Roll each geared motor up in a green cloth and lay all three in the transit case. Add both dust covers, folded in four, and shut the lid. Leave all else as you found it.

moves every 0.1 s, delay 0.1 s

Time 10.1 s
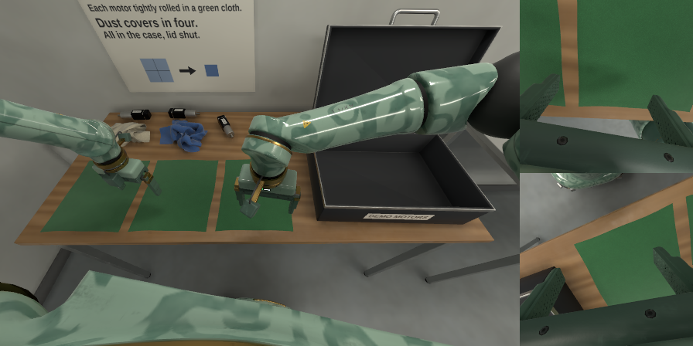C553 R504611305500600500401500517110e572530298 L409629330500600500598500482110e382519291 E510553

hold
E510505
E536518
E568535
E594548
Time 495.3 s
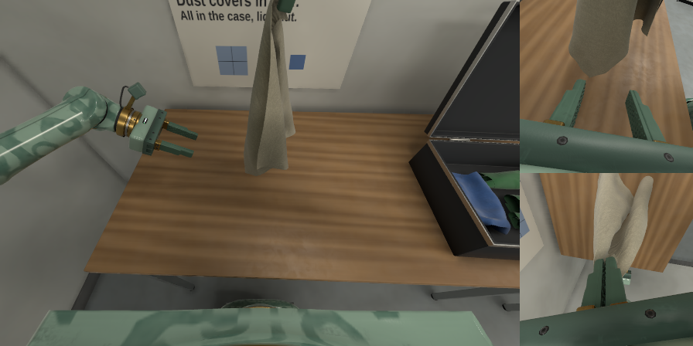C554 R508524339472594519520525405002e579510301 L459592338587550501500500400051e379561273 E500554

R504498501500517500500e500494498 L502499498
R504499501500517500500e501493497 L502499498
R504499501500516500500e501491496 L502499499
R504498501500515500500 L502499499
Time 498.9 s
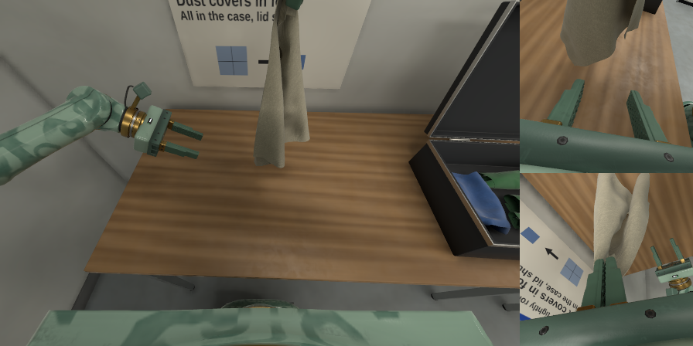C554 R513523341488594532459525412002e580500296 L463590336587550500501500400054e379561273 E500554

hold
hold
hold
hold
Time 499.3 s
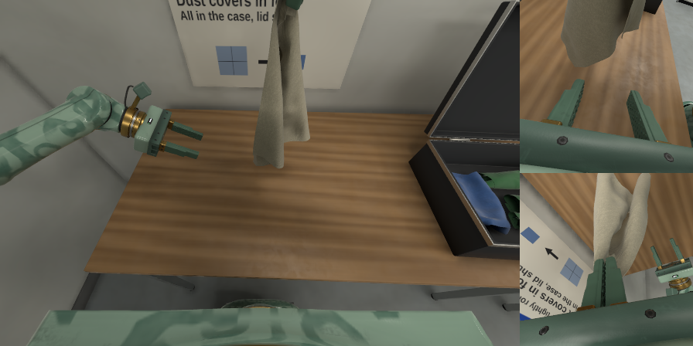C554 R513523341488594532459525412002e580500296 L463590336587550500501500400054e379561273 E500554

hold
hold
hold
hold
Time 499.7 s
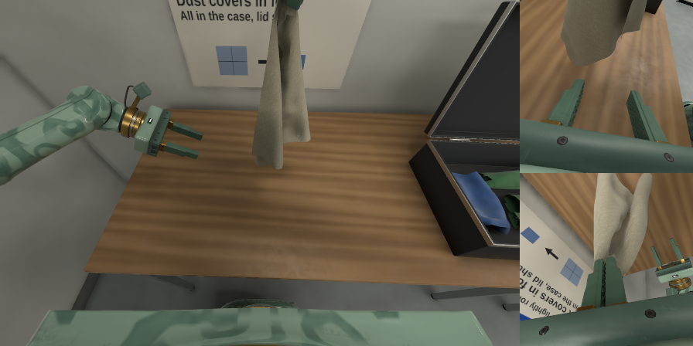C554 R513523341488594532459525412002e580500296 L463590336587550500501500400054e379561273 E500554

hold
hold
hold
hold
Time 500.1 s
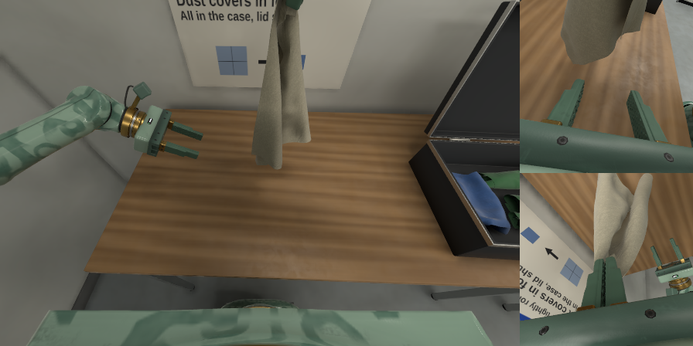C554 R513523341488594532459525412002e580500296 L463590336587550500501500400054e379561273 E500554

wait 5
L510497500500504498497
L519494500499509495500
R501500500 L523492500499511495496
L523492500499510495492
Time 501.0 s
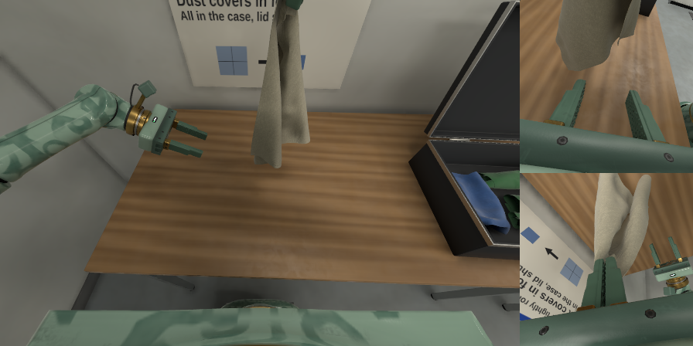C554 R513523341488594532459525412002e580500296 L467589336588547495494499400051e382563276 E500554

L522493500499510495500
L522493499500510495497
L522493500500510495500e525510517
L522493500499510495500e527513515
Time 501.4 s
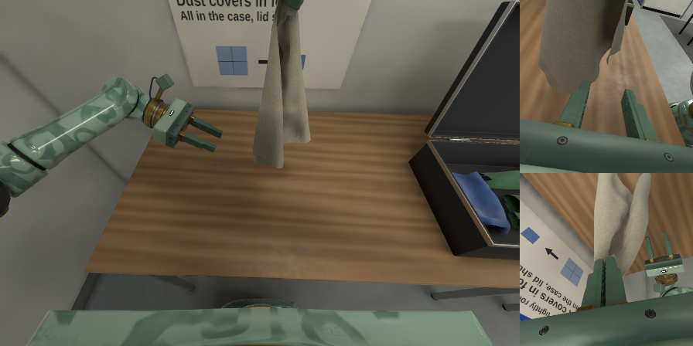C554 R513523341488594532459525412002e580500296 L476586336589541480478499402040e391565284 E500554

L520499497499506497500e522515509
L518504495500502499497e514515502
L517506493
L517506493
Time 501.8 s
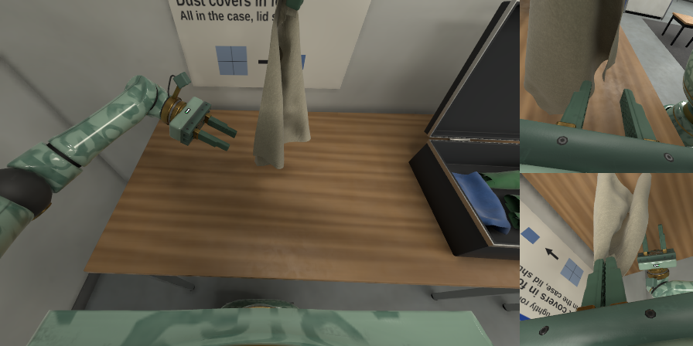C554 R513523341488594532459525412002e580500296 L484586335589536471469500405037e400571288 E500554

L518507494
L517506495
L510504496
hold
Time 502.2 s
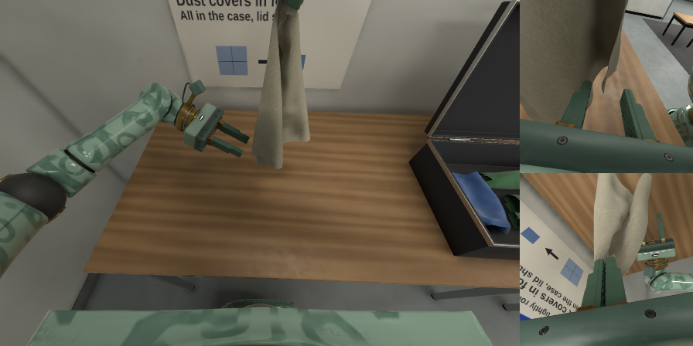C554 R513523341488594532459525412002e580500296 L492589333589536471469500405037e403574288 E500554

hold
hold
L500499500
hold
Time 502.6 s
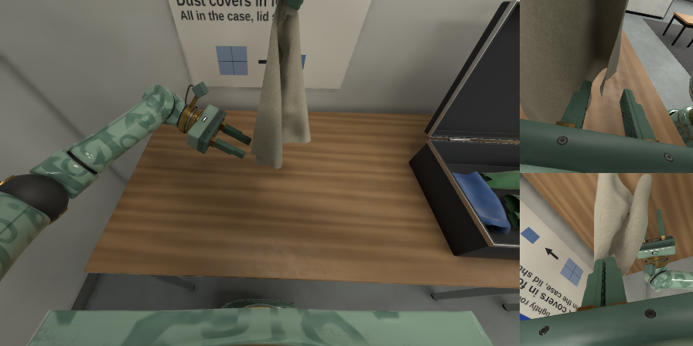C554 R513523341488594532459525412002e580500296 L493589333589536472470500405037e403575288 E500554

hold
hold
L504501498
L508503497500500500497
L510504496
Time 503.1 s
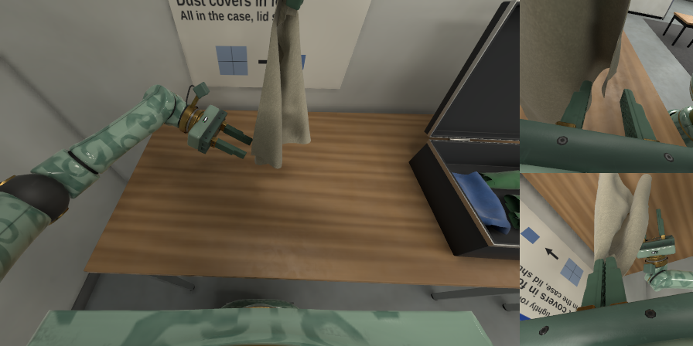C554 R513523341488594532459525412002e580500296 L494589332589536472470500405035e403575288 E500554

L510504496
L510504496
L510503496
L510503496
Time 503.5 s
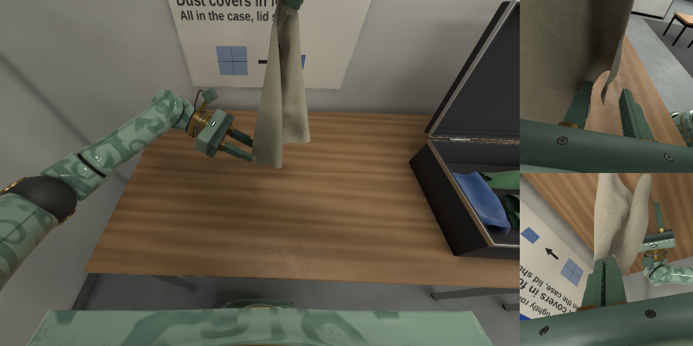C554 R513523341488594532459525412002e580500296 L498591331589536472470500405034e405576289 E500554

L509504497
L506502498
hold
hold
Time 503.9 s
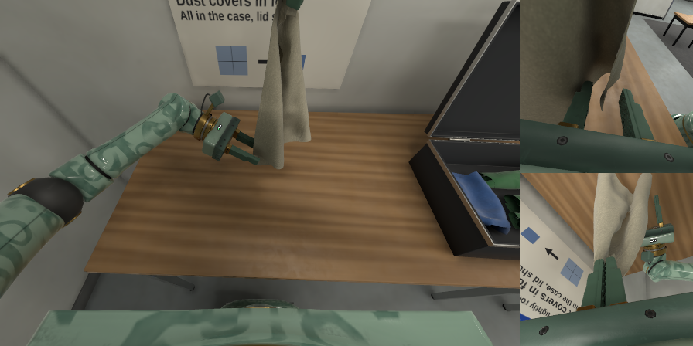C554 R513523341488594532459525412002e580500296 L501592330589536472470500405034e407578289 E500554

hold
hold
hold
hold
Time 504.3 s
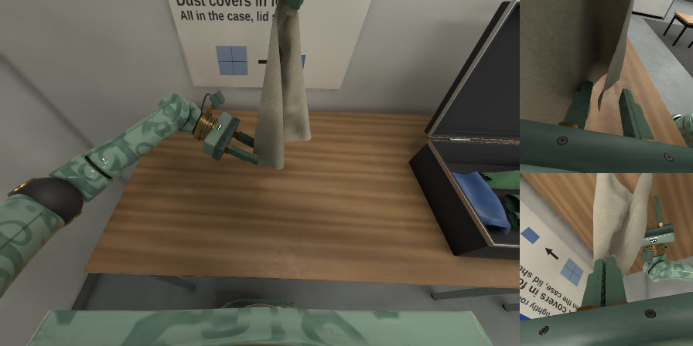C554 R513523341488594532459525412002e580500296 L501592330589536472470500405034e407578289 E500554

hold
hold
hold
L500500499500500500493
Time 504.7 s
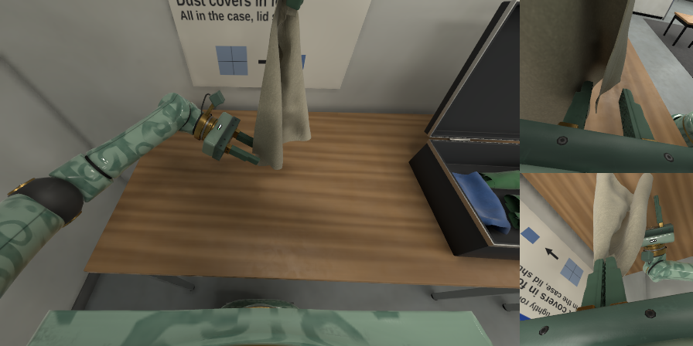C554 R513523341488594532459525412002e580500296 L501592330589536472470500405034e407578289 E500554

hold
L500500500500500500493
L500499500
L500499499500500500493
hold
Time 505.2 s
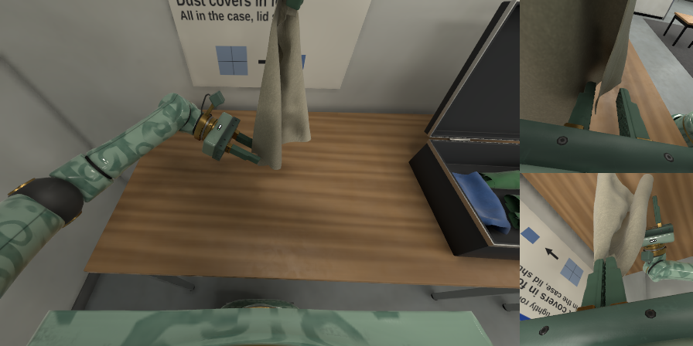C554 R513523341488594532459525412002e580500296 L501593330589536472470500405027e407578289 E500554

L500500500500500500496
hold
L500499499500500500493
L500499499
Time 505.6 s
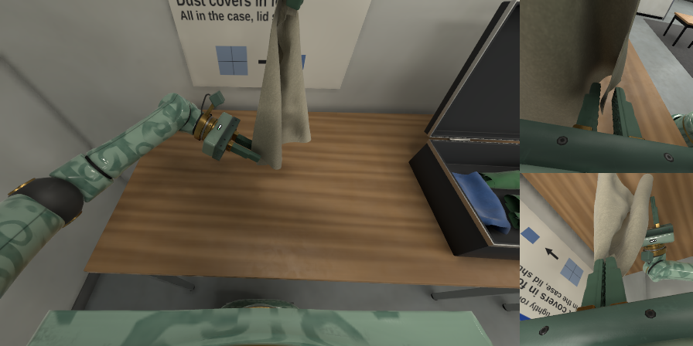C554 R513523341488594532459525412002e580500296 L501593330589536472470500405016e407578289 E500554

L500500499501500500497
hold
L500499500500500500497
L500499500
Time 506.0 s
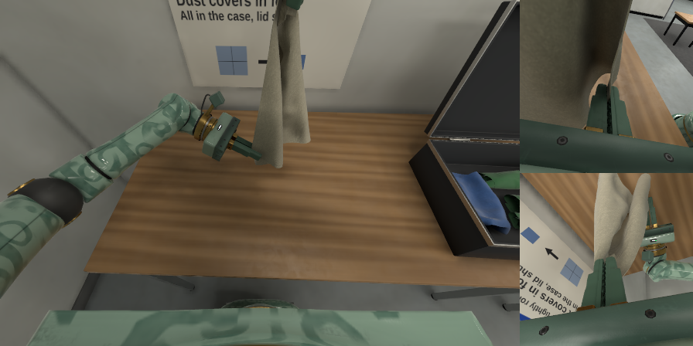C554 R513523341488594532459525412002e580500296 L501593330589536472470500405002e407578289 E500554

hold
hold
hold
hold
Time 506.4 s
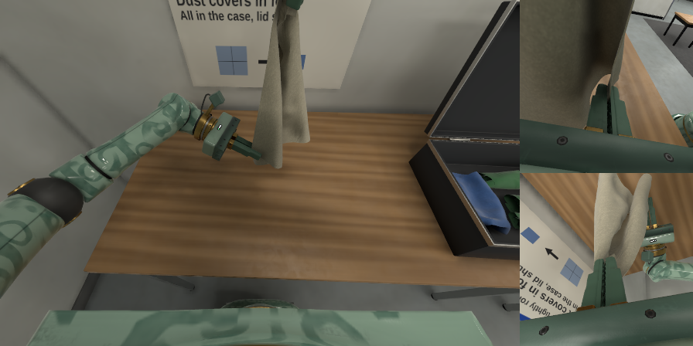C554 R513523341488594532459525412002e580500296 L501592330589536472470500405002e407578289 E500554

hold
hold
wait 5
R504502498500498499500 L489493500501498503500
R508504496499497499500 L478487501502496507500
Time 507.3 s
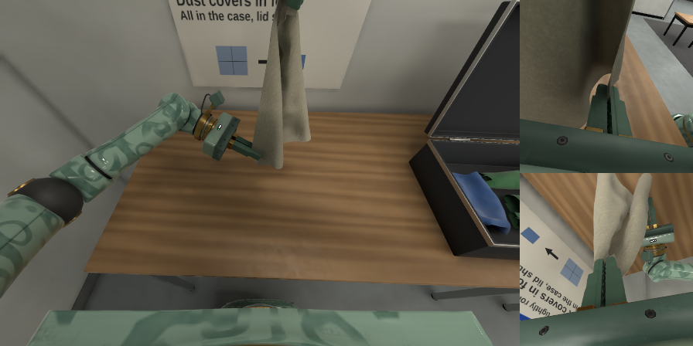C554 R513523341488594532459525412002e580500296 L501592330589536472470500405002e407578289 E500554

R510505495499496500500 L473484501502495509500
R510505495499495500500 L474484500502495509500
R510505495498495499500 L474484501502495508500
R510505496498496499500 L474484501502495508500
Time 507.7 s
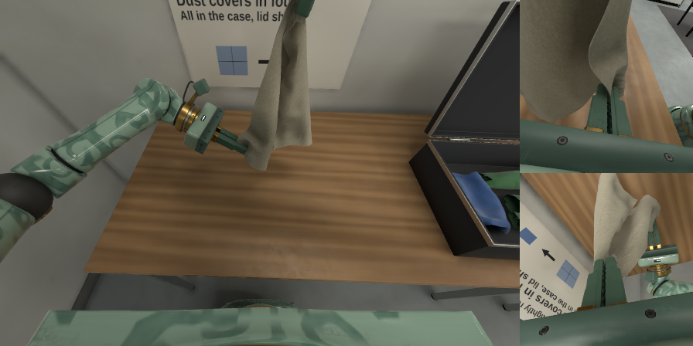C554 R516525339487594530465524409002e585502296 L491587331586547479477500403002e398571287 E500554

R509507496498496499500 L477482501502496510500
R510508495498495500500 L482479501502496511500
R511508495498495500500 L485478502503496512500
R511508496498495500500 L485478502503495512500
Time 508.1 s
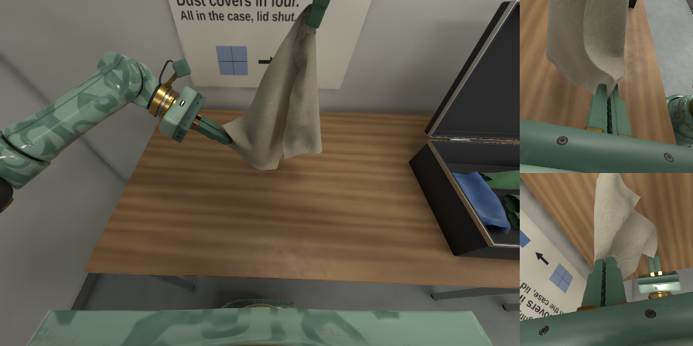C554 R521528337486595526471522407002e589505295 L481579331579559487484500401002e390562286 E500554

R510508496498495500500 L484477501503495511500
R510508496498495499500 L483477501502496511500
R510508496498495499500 L484477502502496512500
R510508496498495500500 L485477502503496512500
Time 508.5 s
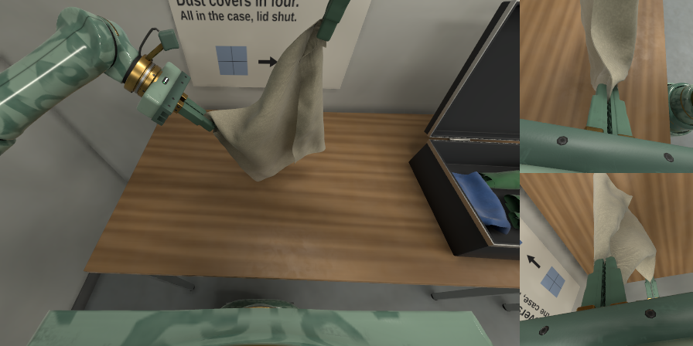C554 R525532336484596523479519404002e593508295 L474570332569572495490502400002e387551286 E500554

R508509496498495500500 L489476501503496512500
R506509496499495500500 L492474501503495513500
R504509496499495500500 L495474501504495513500
R504510497499495500500 L496474501504496513500
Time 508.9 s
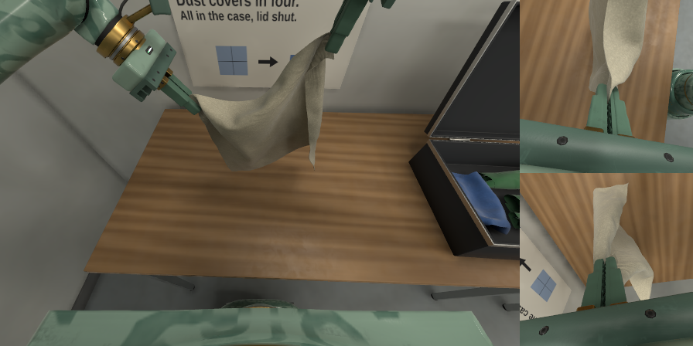C554 R529536334483597519486517402002e597512294 L469559333555584503497506400002e387540288 E500554

R504510497499495500500 L495474501503496514500
R504510497499495500500 L495473501503495514500
R504509497499495500500 L495472501504495514500
R504508497499495500500e505514501 L495474500504496512500
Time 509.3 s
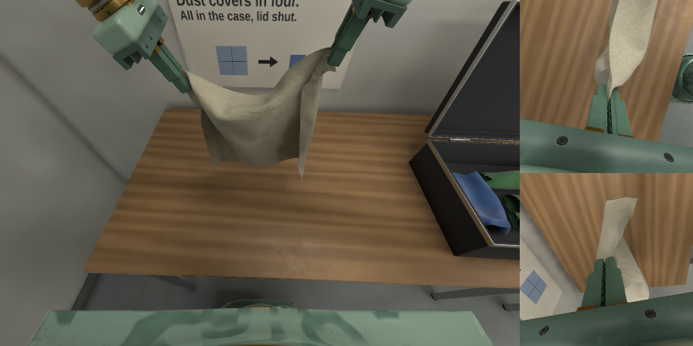C554 R530540333482597517493516401002e600516294 L467548333536593511502511401002e391526291 E500554

R503505498500497500500e503510501 L497484500502497507500
R501502499e501502500
L499499500
R499499499500499500500
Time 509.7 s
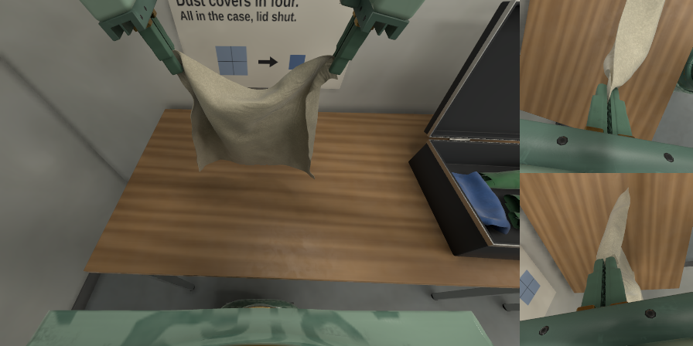C554 R531543333481597515497515401002e601519295 L466542334525596515505514401002e395518292 E500554

R500499499
hold
hold
hold
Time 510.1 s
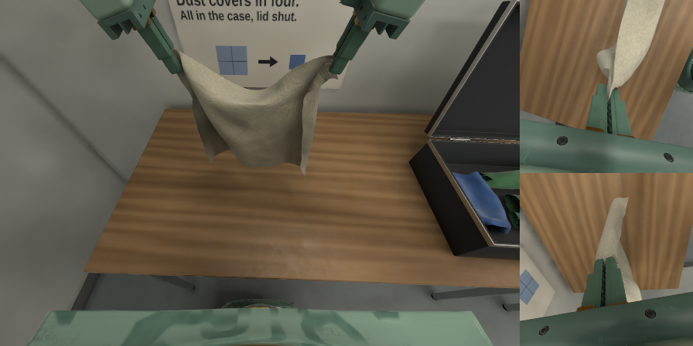C554 R531543333481597515498515401002e601519295 L466541334525596515505514401002e395518292 E500554

hold
hold
hold
hold
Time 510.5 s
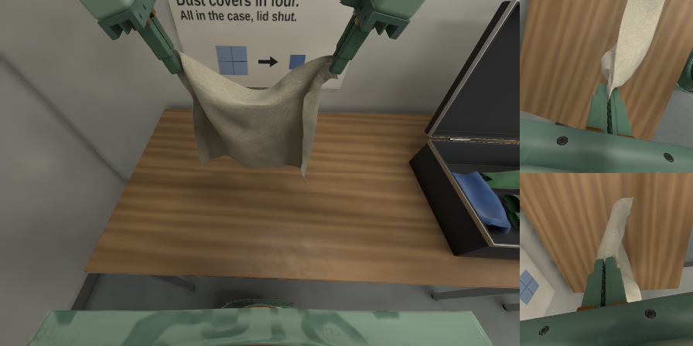C554 R531543333481597515498515401002e601519295 L466541334525596515505514401002e395518292 E500554

hold
hold
hold
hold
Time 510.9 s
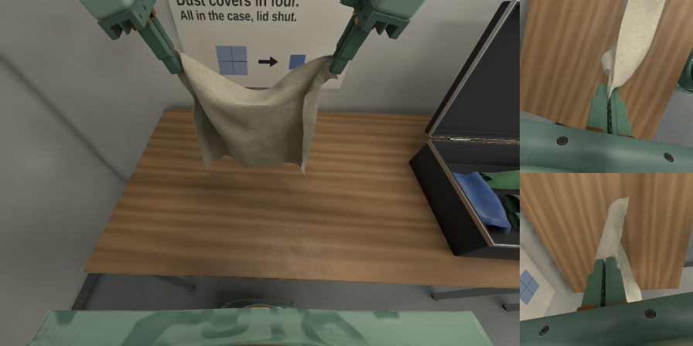C554 R531543333481597515498515401002e601519295 L466541334525596515505514401002e395518292 E500554

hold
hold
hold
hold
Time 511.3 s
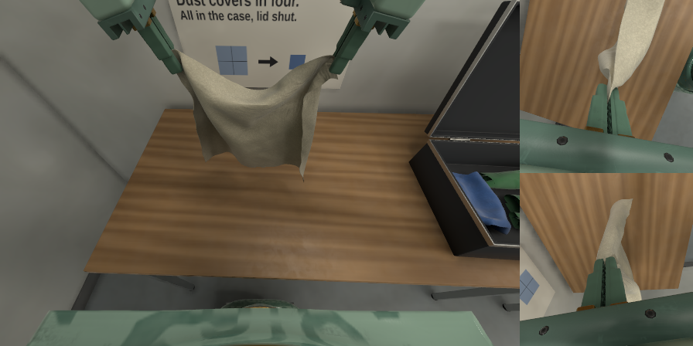C554 R531543333481597515498515401002e601519295 L466541334525596515505514401002e395518292 E500554

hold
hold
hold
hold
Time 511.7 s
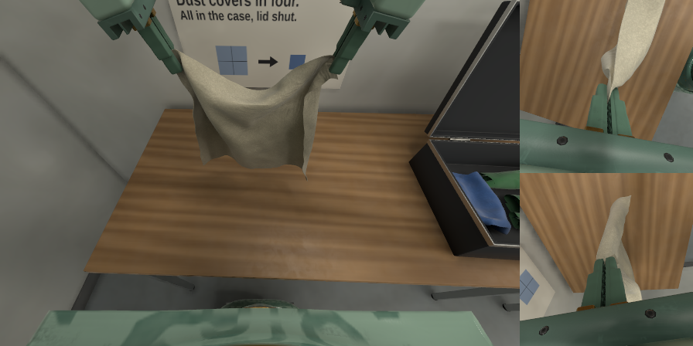C554 R531543333481597515498515401002e601519295 L466541334525596515505514401002e395518292 E500554

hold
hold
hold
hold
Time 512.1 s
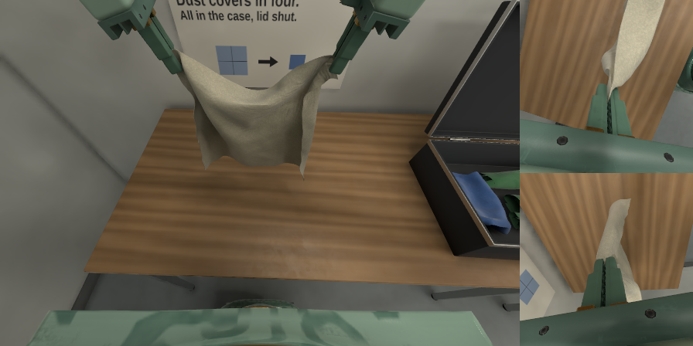C554 R531543333481597515498515401002e601519295 L466541334525596515505514401002e395518292 E500554

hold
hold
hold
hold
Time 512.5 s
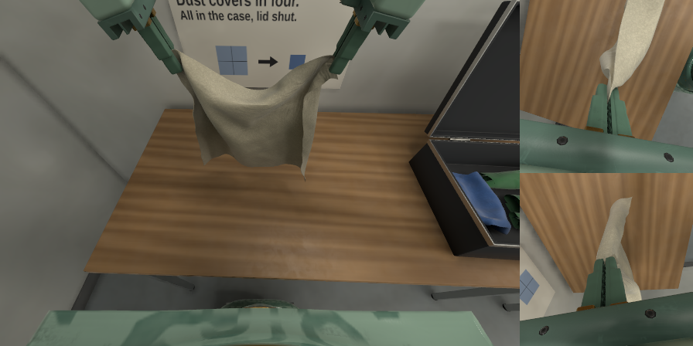C554 R531543333481597515498515401002e601519295 L466541334525596515505514401002e395518292 E500554

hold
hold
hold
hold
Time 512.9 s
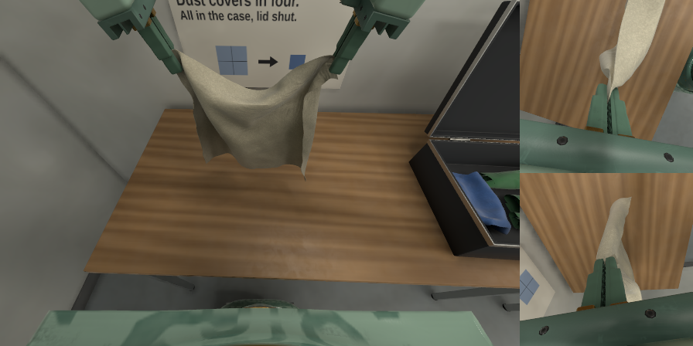C554 R531543333481597515498515401002e601519295 L466541334525596515505514401002e395518292 E500554

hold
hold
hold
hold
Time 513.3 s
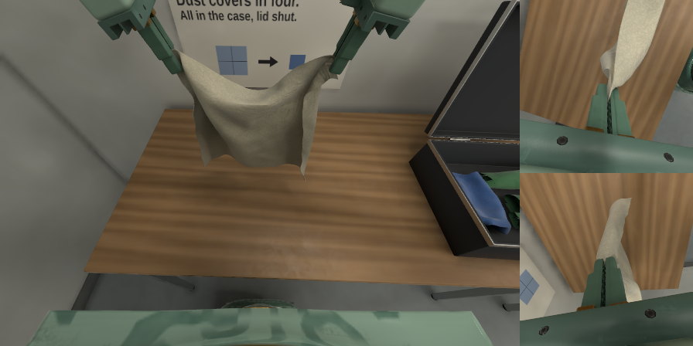C554 R531543333481597515498515401002e601519295 L466541334525596515505514401002e395518292 E500554

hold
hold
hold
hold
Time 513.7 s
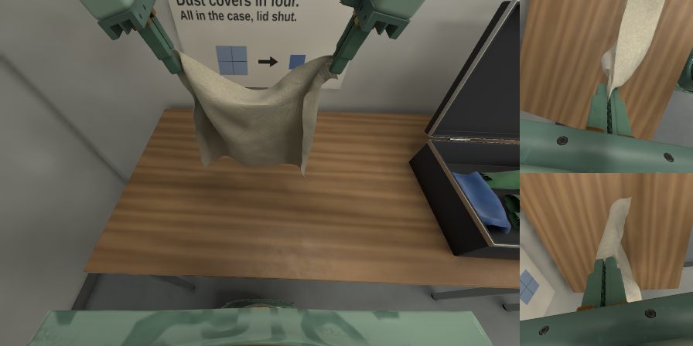C554 R531543333481597515498515401002e601519295 L466541334525596515505514401002e395518292 E500554

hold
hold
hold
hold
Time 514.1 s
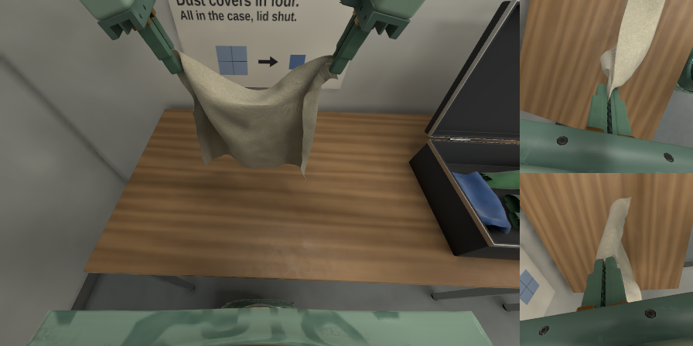C554 R531543333481597515498515401002e601519295 L466541334525596515505514401002e395518292 E500554

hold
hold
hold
R502499500 L498500499500500501500
R504499500 L496500499
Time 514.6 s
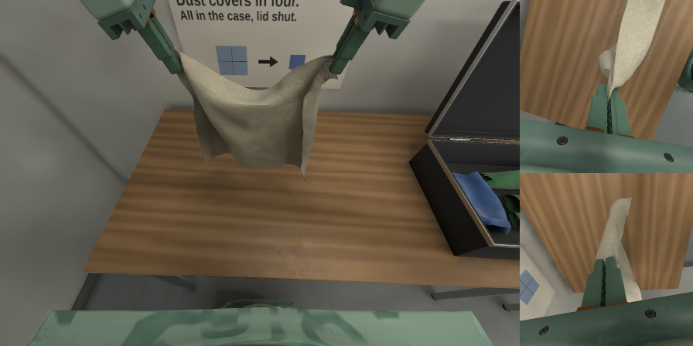C554 R531543333481597515498515401002e601519295 L466541334525596515505514401002e395518292 E500554

R505500500 L495500499
R505500499 L495500499
R505499499 L495499499
R506499499 L495499499
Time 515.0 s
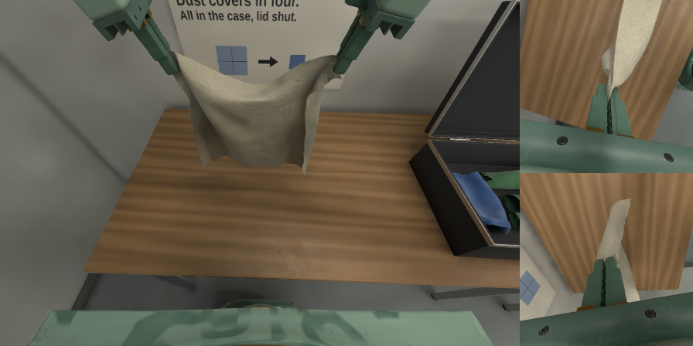C554 R533543333480597515498515401002e602520294 L464542334524596515504514401002e394518291 E500554

R506500500 L495500500
R505500500 L495500500
hold
L499499499
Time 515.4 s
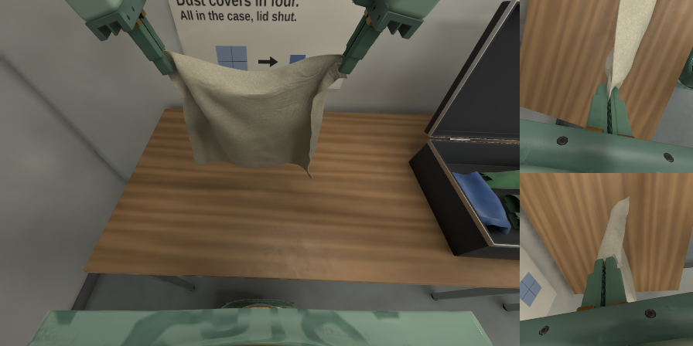C554 R536543333480597515498515401002e604520293 L462542334524596515504514401002e392518290 E500554

hold
hold
hold
hold
